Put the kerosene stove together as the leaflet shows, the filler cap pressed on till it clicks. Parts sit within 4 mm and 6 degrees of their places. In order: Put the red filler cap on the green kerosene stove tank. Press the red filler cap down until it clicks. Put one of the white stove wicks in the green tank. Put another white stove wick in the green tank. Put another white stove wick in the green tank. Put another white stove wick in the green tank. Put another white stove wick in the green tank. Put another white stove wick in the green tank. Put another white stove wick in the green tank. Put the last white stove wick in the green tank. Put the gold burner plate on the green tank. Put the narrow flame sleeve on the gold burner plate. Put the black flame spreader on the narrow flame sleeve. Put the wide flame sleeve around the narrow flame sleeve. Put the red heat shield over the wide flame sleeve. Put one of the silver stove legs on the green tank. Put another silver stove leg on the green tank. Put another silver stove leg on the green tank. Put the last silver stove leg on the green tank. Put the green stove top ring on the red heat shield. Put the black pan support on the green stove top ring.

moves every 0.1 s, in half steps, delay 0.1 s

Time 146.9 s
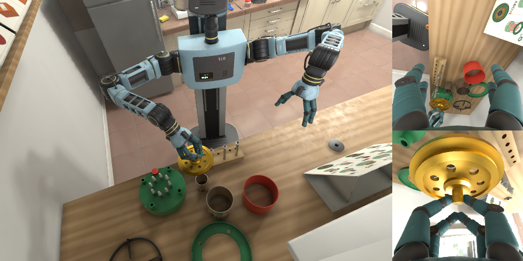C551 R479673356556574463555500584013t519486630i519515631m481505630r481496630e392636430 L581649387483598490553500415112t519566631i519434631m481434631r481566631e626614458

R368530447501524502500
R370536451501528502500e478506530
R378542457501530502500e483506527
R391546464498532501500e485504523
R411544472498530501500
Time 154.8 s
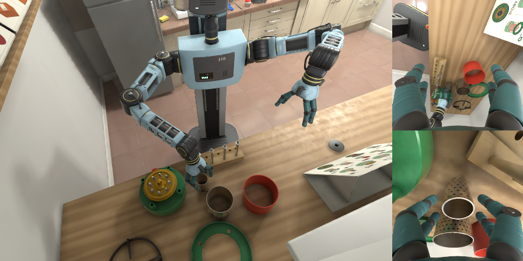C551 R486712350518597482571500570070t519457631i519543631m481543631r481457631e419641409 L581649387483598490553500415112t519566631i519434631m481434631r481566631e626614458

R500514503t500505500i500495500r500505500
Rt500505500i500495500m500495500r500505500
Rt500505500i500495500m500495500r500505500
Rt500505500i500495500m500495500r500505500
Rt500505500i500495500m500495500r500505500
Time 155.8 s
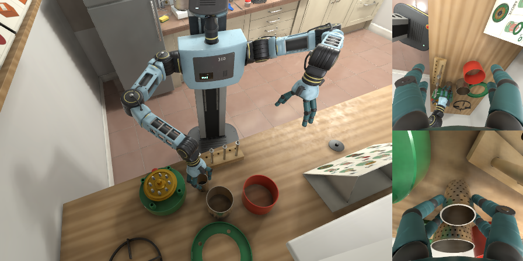C551 R486715350518597482571500570047t519469631i519532631m481531631r481470631e419642408 L581649387483598490553500415112t519566631i519434631m481434631r481566631e626614458

Rt500513497i500481495m500482495r500517495
R498488501t500516496i500475493m500475493r500524493
R497470503r500522493
R490446500500502500500m500477493
R479424499
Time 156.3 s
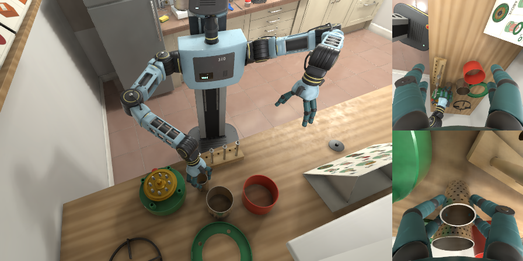C551 R486711350518597481571500570042t519472631i519530631m481528631r481472631e418641409 L581649387483598490553500415112t519566631i519434631m481434631r481566631e626614458

R463404496500504500500r500521494
R445388493500506500500
R428380491500510500500
R417380490500512500500
R404386490502514499500
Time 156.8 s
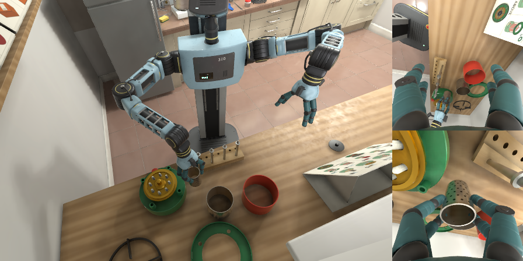C551 R477693349518596480574500567042t519472631i519530631m481528631r481472631e413635412 L581649387483598490553500415112t519566631i519434631m481434631r481566631e626614458

R394396490502518499500
R387414494500522500500e455468539
R383436495501524502500
R387464494501526502500
R394492490501524502500
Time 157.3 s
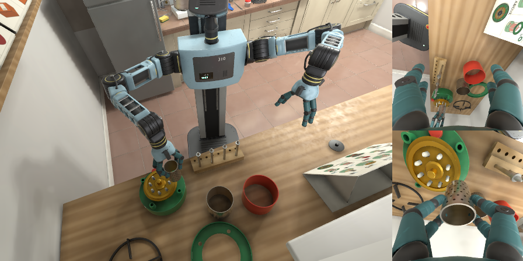C551 R456675347515596478582500557042t519472631i519530631m481528631r481472631e403628420 L581649387483598490553500415112t519566631i519434631m481434631r481566631e626614458

R412514489501522502500
R430524487500518500500
R454524491500514500500
hold
R489506499
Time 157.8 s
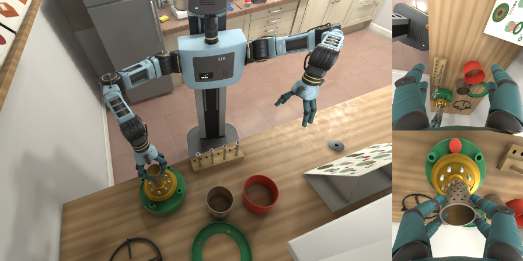C551 R441678344513597477589499545042t519472631i519530631m481528631r481472631e398630424 L580649387483598490553500415112t519566631i519434631m481434631r481566631e626614458

hold
hold
hold
R501512502503500503500
R503526500505500503500
R503538500
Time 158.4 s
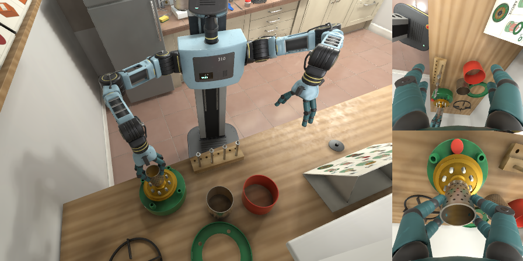C551 R440679344511597478590500545042t519472631i519530631m481528631r481472631e398630424 L581649387483598490553500415112t519566631i519434631m481434631r481566631e626614458

R503540500
R501534502
R500526503
R500520503
R500516503
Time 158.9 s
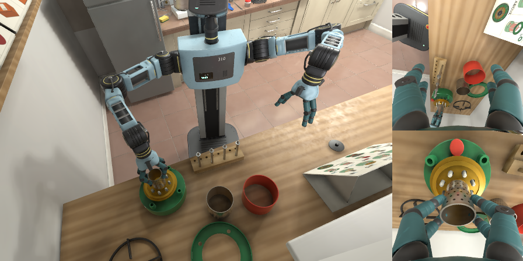C551 R441686344511597480590500545042t519472631i519530631m481528631r481472631e399632423 L581649387483598490553500415112t519566631i519434631m481434631r481566631e626614458

R500516503
R500514503
R500510503
hold
hold
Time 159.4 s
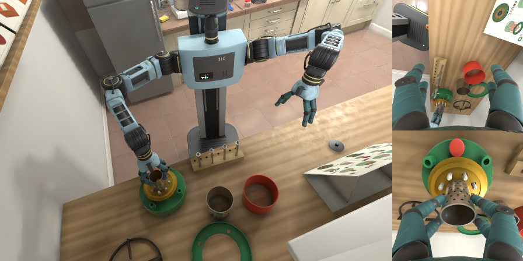C551 R441689344511597480590500544042t519472631i519530631m481528631r481472631e399633423 L581649387483598490553500415112t519566631i519434631m481434631r481566631e626614458

hold
Rt500508499i500488498m500488498r500511498
Rt500501500i500501500m500501500r500501500
Rt500498500i500502500m500502500r500498500
Rt500496500i500504500m500504500r500496500
Rt500491500i500507500m500508500r500491500
Rt499492500i500508500m500508500r500491500
Ri500504500m500505500r500494500
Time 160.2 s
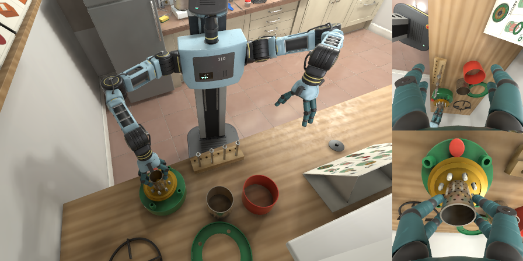C551 R441690344511597479590500545052t519467631i519535631m481533631r481468631e399633423 L581649387483598490553500415112t519566631i519434631m481434631r481566631e626614458

Ri500501500
R500490503 L506502498500498500500t500488500i500512500m500512500r500488500
R501474502 L515510490498496501500
R501456502 L526520479498492504500t500489500i500511500m500511500r500489500
R501442502 L539532469497488505500t500489499i500510499m500510499r500489499
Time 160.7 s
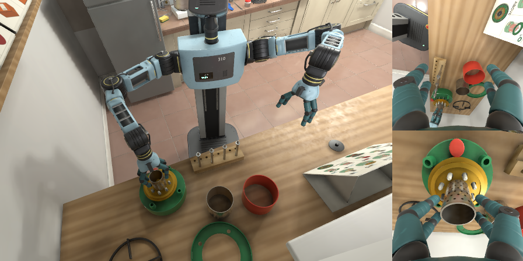C551 R441688344511597479590500544061t518462631i519539631m481538631r481462631e399632423 L582649386483598489554500416095t519555631i519444632m481444632r481556631e626615458

R500430503501498502500 L553540457495484507500t500489500i500511500m500511500r500489500
R501418504 L564548449493480508500t500489500i500511500m500511500r500489500
R505412509500494500500 L573554444492476509500t500488500i500512500m500512500r500488500
R508414514500488500500 L580560443489474509500t500488500i500511500m500511500r500489500
R512428521500480500500 L585562449489472509500t500488500i500511500m500511500r500489500
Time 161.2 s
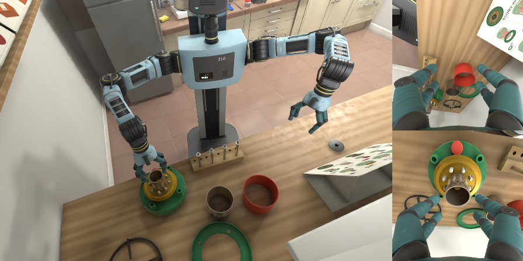C551 R441673344511597480589500546061t518462631i519539631m481538631r481462631e399628423 L593658377479597484564501423062t519538631i519460631m481460631r481540631e627620457

R515452529500472500500 L589564457489470509500t500488500i500512500m500512500r500488500
R521474539500466500500e490492513 L593566469488468510500t500493500i500512500m500512500r500488500
R527490550500460500500e487494516 L597566481485466510500t500495500i500507500m500507500r500493500
R537490565500454500500 L600566494483464508500t500496500i500506500m500506500r500494500
R548482582500450500500 L603564507483464508500t500496499i500505499m500505499r500495499
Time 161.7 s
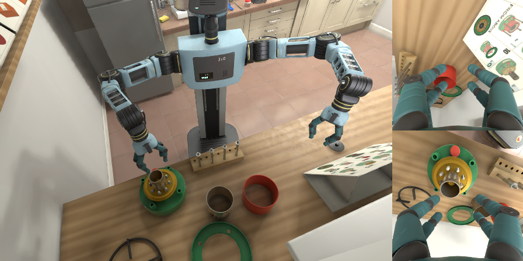C551 R444666350514597481579500561061t518462631i519539631m481538631r481462631e398626425 L608670369477594474576501435035t519525631i519474631m481474631r481526631e629625460

R558474597500446500500 L602564518483464508500t500492498i500512497m500512497r500488497
R564464608500444500500 L599564528483464508500t500499500i500502500m500502500r500499500
R564460608502446499500 L594566537483464508500t500502501
R558460600503450500500 L589570544485464507500i500496501m500496501r500504501
R549464584503458500500 L584570550484466505500
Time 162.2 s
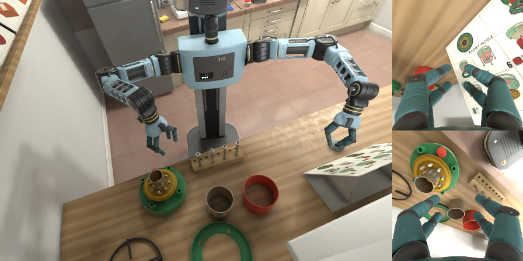C551 R456661368519597486553501585061t518462631i519539631m481538631r481462631e394626430 L628683371479589459590501456024t519520631i519480631m481480631r481520631e633633471

R538472567503468500500 L580574554485466504500
R526480545502478499500 L576574557484468503500
R514488527 L572574560484468503500
R506494513502494499500 L569572563484470503500
L566572563486470501500
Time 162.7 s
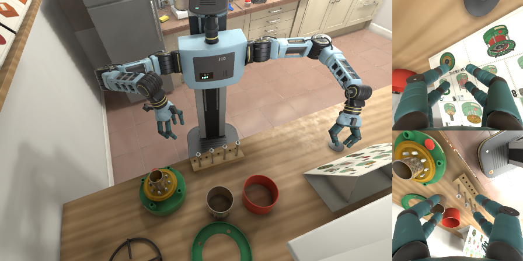C551 R463655380522597491533501594061t518462631i519539631m481538631r481462631e394624430 L646699382488583445598500479028t519522631i519478631m481478631r481522631e634641487

L558566559487474500500
R498500501 L551560554490476500500
L541548544490480500500
L532536536493484501500
L522524524494490499500
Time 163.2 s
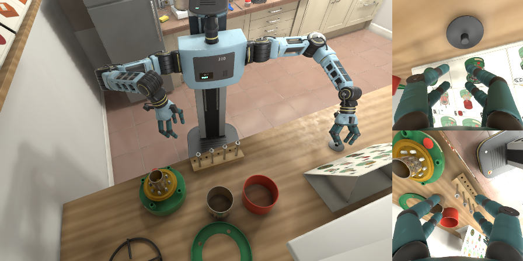C551 R464655381522597492533500594061t518462631i519539631m481538631r481462631e394624430 L656710392496578438600500494028t519522631i519478631m481478631r481522631e633643494

L513514516
hold
hold
hold
hold
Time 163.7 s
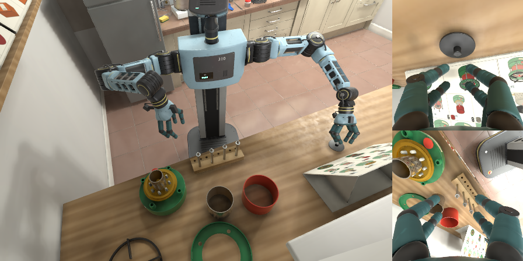C551 R464655380522597492533500594061t518462631i519539631m481538631r481462631e394624430 L659714395499577436600500499028t519522631i519478631m481478631r481522631e632644496

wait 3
L497496500
hold
hold
L498498501
hold
hold
L500516503
L500536503500498500500
L500548503
L500546503t500494500i500505500m500505500r500495500e506492472
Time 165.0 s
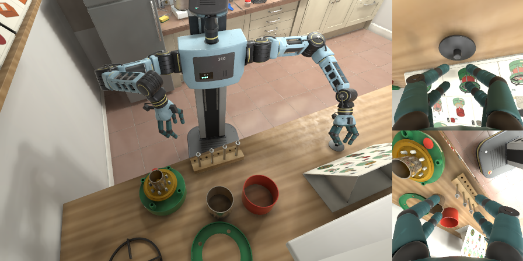C551 R463655380522597492533500594061t518462631i519539631m481538631r481462631e394624430 L659717395499577436600500499028t519522631i519478631m481478631r481522631e633643495

L500532503e505490478
L498518504t500494500i500505500m500505500r500495500
Lt500494500i500505500m500505500r500495500
Lt500494500i500505500m500505500r500495500
L498500501t500494500i500505500m500505500r500495500
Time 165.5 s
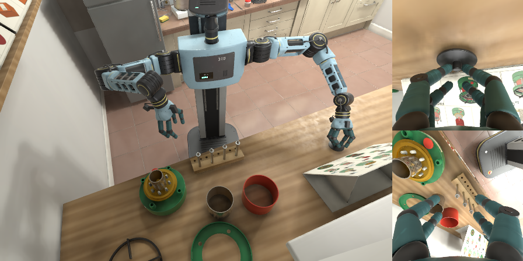C551 R463655381522597492533500594061t518462631i519539631m481538631r481462631e394624430 L659722395500577436600500500013t518513632i519484631m481485631r481515631e633642492

Lt500499500i500500499m500505500r500495500
Lt500500499i500500499m500505500r500495500
Lm500505500r500495500
Lm500505500r500495500
Lm500505500r500495500
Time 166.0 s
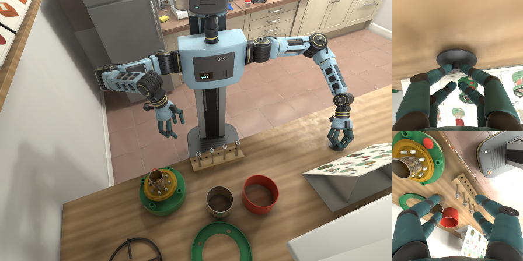C551 R463655380522597492533500594061t518462631i519539631m481538631r481462631e394624430 L659722395500577436600500500013t518513631i519484631m481492631r481508631e633642491

Lt500496499i500505499m500504498r500496498
Lt500492497i500511496m500510495r500490495
L497490500t500488495i500516493m500514491r500486491
L494472499500502500500m500514492r500486492
L485452494500506500500t500491496i500514495m500512494r500489494
L468434490500512500500t500495498i500508497m500507497r500494497
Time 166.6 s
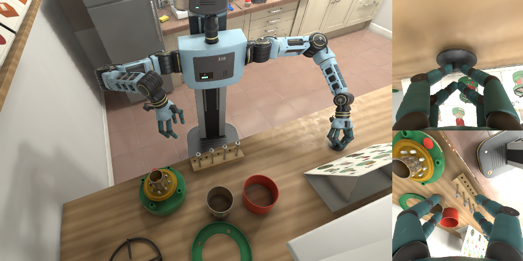C551 R464655380522597492533500594061t518462631i519539631m481538631r481462631e394624430 L659721394499577436600500499010t518511630i519485630m481494630r481505630e633642492

L447420479500518500500t500496499i500507498m500505498r500495498
L426408469498524501500t500494498i500509497m500507497r500493497
L413400462500530500500i500511496m500508496r500491496
L405398459499534498500t500492497i500512496m500510495r500490495
L398398456499538498500t500491496i500514494m500512494r500488494
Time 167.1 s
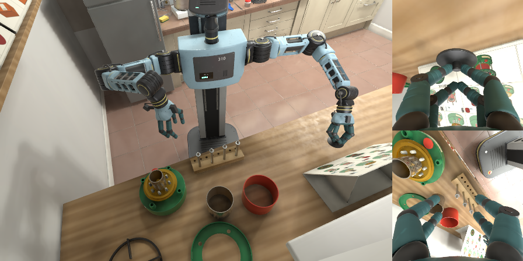C551 R464655380522597492533500594061t518462631i519539631m481538631r481462631e394624430 L649706390492577436599500488011t518512631i519485631m481494630r481506630e633641495

L392402456498538501500t500490496i500515494m500513494r500487494
L386408458498538501500i500516494m500514493r500486493
L381416457498538501500
L375424460500538500500
L371432461500538500500
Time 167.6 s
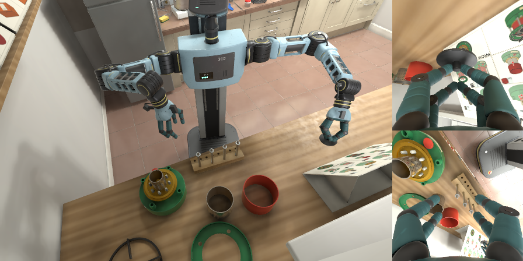C551 R464655380522597492533500594061t518462631i519539631m481538631r481462631e394624430 L628688381477577440593500464010t518511631i519485631m481495630r481506630e634639491

L368438460500538500500
L363444461500536500500
L362448462498536501500
L360452464498536501500e489476416
L360458464498536501500e485470412
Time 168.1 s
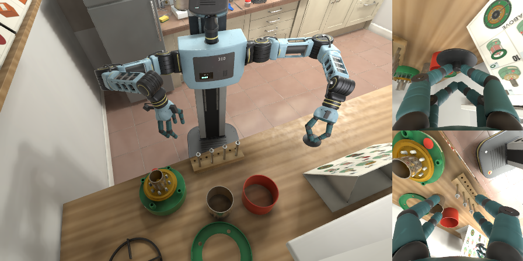C551 R463655380522597492533500594061t518462631i519539631m481538631r481462631e394624430 L599675373462577449580500440010t518511631i519485631m481495630r481506630e634636475

L359460465500536500500
L359462465500534500500
L359464465500534500500
L359464465498534501500
L357468466498534501500
